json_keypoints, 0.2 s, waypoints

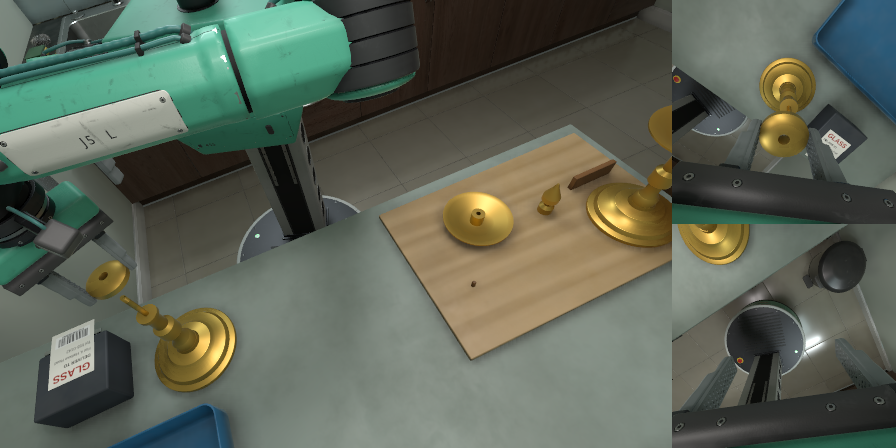R 348 -204 267, 0 1 -100, 0 -100 -1, 110. L 552 -73 282, 0 1 -100, 77 -64 -1, 50. Camera 772 263 642, -59 -9 -80, 3 99 -13
{"right": {"points": [348.8, -204.5, 386.6, 348.3, -138.7, 267.0, 348.3, -268.7, 266.2]}, "left": {"points": [552.4, -74.9, 401.6, 578.9, -95.8, 281.2, 525.5, -50.9, 281.9]}}

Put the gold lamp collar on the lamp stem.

{"right": {"points": [348.7, -203.6, 386.9, 348.6, -138.7, 266.8, 348.5, -268.7, 266.9]}, "left": {"points": [554.8, -85.2, 381.3, 578.0, -103.4, 261.2, 532.2, -64.9, 261.4]}}
